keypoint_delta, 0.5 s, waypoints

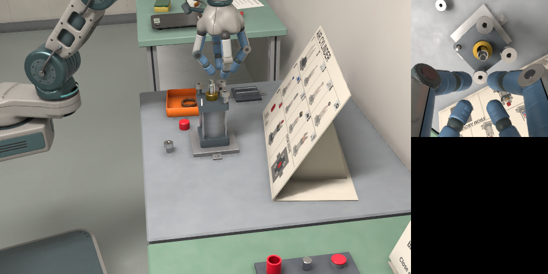R 20 538 1247, 1 100 0, 98 -1 20, 33, tips 0 -26 157, 26 0 157, 0 26 157, -26 0 157. Base. Camera 767, -2 51 86, 100 4 0

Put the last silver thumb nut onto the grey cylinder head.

R415524492498501488499501515t500500500i501500500m500501500r500500500 B500500500
